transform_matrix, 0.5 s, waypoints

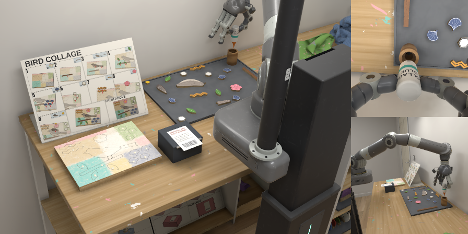R 679 -399 164, 0 0 -100, 7 100 0, 27, tips 0 -27 157, 30 94 176, 0 23 160, -30 103 173. Base. Camera -720 960 1136, 64 -48 -60, -58 -81 3
matrix: -0.998 0.069 -0.002 0.679 0.069 0.998 0.001 -0.399 0.002 0.001 -1.000 0.164; gripper: 0.027; thumb: 0.000 -0.027 0.157; index: 0.030 0.094 0.176; middle: 0.000 0.023 0.160; ring: -0.030 0.103 0.173
base: 0.000 0.000 0.000

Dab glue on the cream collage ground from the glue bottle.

matrix: -0.998 0.069 -0.002 0.679 0.069 0.998 0.000 -0.398 0.002 0.000 -1.000 0.135; gripper: 0.012; thumb: 0.000 -0.022 0.155; middle: 0.000 0.013 0.156; ring: -0.030 0.108 0.170
